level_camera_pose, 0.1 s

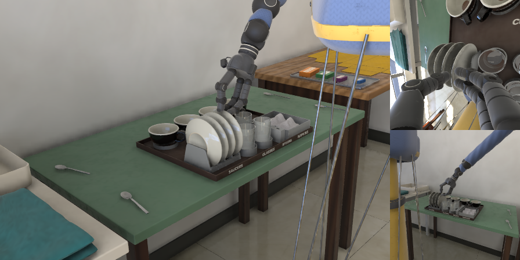R 74 455 1321, -41 81 -42, 57 59 57, 8, tips 0 -22 176, 15 8 173, -15 8 177. Base. Camera 618, -2 37 93, 100 5 0
R519614580459581458557559557008t500500500i500500500m500500500 B500500500

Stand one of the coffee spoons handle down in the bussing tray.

R519611580459581458557559557021t500498500i500510504m500511501
